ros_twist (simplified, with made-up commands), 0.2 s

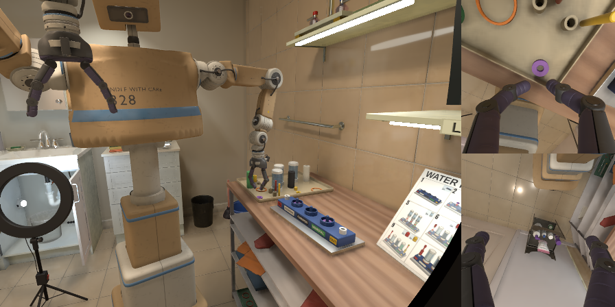R 293 -187 1272, 0 0 -100, 0 100 0, 126, tips 0 -74 146, 0 74 147. L 20 509 867, 0 0 -100, 95 30 0, 20, tips 0 19 146, 0 -18 147. Base. Camera 926 -181 1286, -84 50 -22, 52 86 -2

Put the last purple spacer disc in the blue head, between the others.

right_twist: {linear: {x: 0.000, y: 0.000, z: 0.000}, angular: {x: 0.00, y: 0.00, z: 0.00}}
right_gripper: {position: 0.126}
right_thumb: {thumb_x: 0.000, thumb_y: 0.000, thumb_z: 0.000}
right_index: {index_x: 0.000, index_y: 0.000, index_z: 0.000}
left_twist: {linear: {x: 0.002, y: 0.019, z: 0.001}, angular: {x: -0.01, y: 0.00, z: -0.63}}
left_gripper: {position: 0.021}
left_thumb: {thumb_x: 0.000, thumb_y: 0.000, thumb_z: 0.000}
left_index: {index_x: 0.000, index_y: 0.000, index_z: 0.000}
cmd_vel: {linear: {x: 0.000, y: 0.000}, angular: {z: 0.00}}
